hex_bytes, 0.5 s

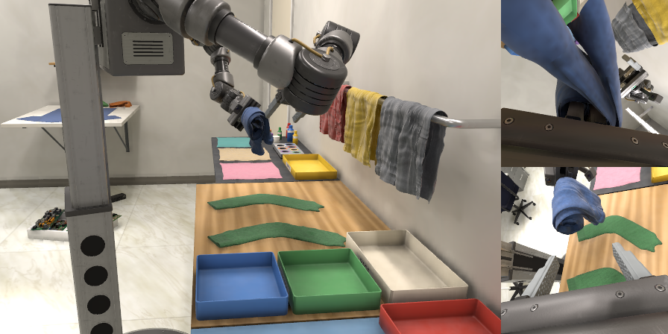R 94 190 1194, -43 68 60, 89 20 41, 82. L 12 230 1296, 34 18 -92, 60 -80 7, 4. Base. Camera 537, 0 28 96, 100 -1 0

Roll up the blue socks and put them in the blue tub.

9C57FF9389224658AB2B7800800800800800800F8F800800800
